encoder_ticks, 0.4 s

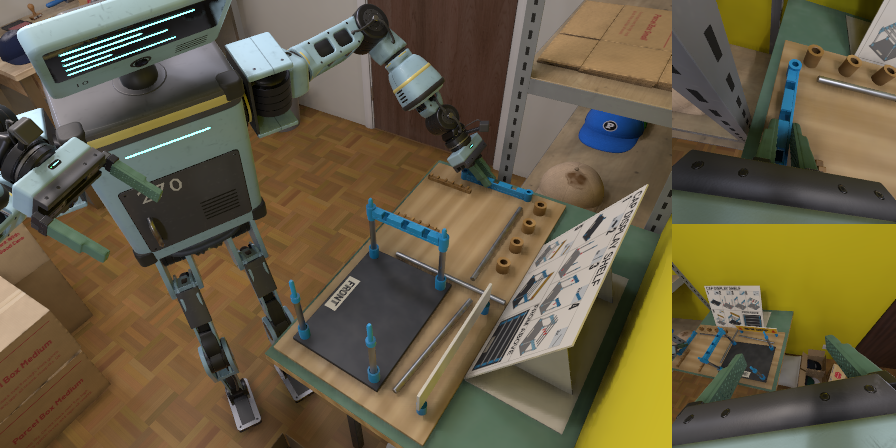R joints 105 38 -43 118 -99 87 31, 447 -100 510, 61 56 -57, 70 -71 5, 110. L joints 92 113 -124 93 -11 -2 -74, 239 743 30, 65 30 -70, 42 -91 0, 17. Torso joints 493. Base. Camera 1010 -37 937, -66 27 -70, 47 88 -10
3248,2481,1560,3385,920,3042,2403,110,3090,3337,638,3109,1927,2028,1201,17,493,0,0,2048

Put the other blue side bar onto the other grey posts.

3242,2483,1559,3386,919,3039,2402,110,3041,3345,688,3131,2154,2023,984,0,494,0,0,2048
